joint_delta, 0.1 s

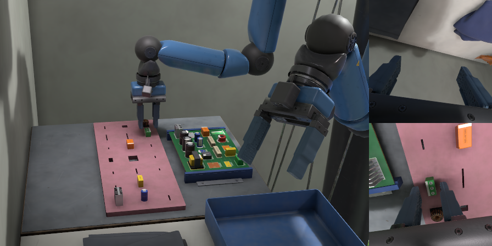R joints 22 -1 105 0 -103 90, 402 -344 51, 0 0 -100, 93 -37 0, 33. L joints 17 20 118 0 -94 -17, 607 379 315, 65 20 -73, -7 98 20, 94. Torso joints 735. Base. Camera 1129 908 700, -52 -75 -41, -83 55 3

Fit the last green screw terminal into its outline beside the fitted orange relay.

R500501491500508495500 B500500500
